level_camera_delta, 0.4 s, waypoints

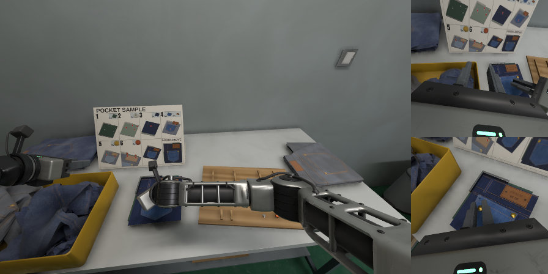R -204 482 349, -54 67 51, 68 0 73, 12. L -393 335 348, 13 61 78, 99 0 -17, 36. Base. Camera 1361, 0 57 82, 100 0 0

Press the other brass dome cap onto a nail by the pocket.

R495504503500499500498 L500500500 B500500500
